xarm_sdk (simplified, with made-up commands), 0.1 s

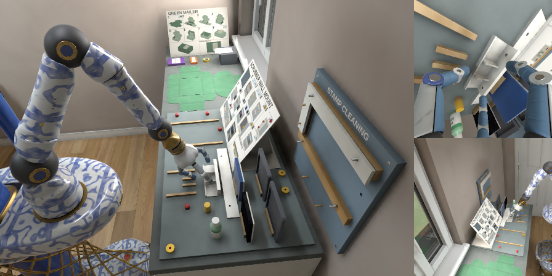R 514 108 66, 47 0 -88, 88 -1 47, 80, tips 0 -36 147, 47 27 146, -47 28 147. Base. Camera 514 -517 801, 3 74 -67, 100 -8 -4
arm.set_servo_cartesian([513.7, 108.4, 66.2, 152.2, -0.5, 89.3])
arm.set_gripper_position(480)
arm.move_thumb(0.0, -36.1, 146.8)
arm.move_index(46.8, 26.7, 146.2)
arm.move_middle(-46.8, 27.6, 147.1)
base.move(0.0, 0.0, 0.0)

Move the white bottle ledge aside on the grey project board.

arm.set_servo_cartesian([517.4, 109.1, 58.8, 152.6, -0.2, 89.8])
arm.move_thumb(0.0, -36.3, 146.6)
arm.move_index(46.3, 27.3, 146.2)
arm.move_middle(-46.7, 27.6, 147.1)
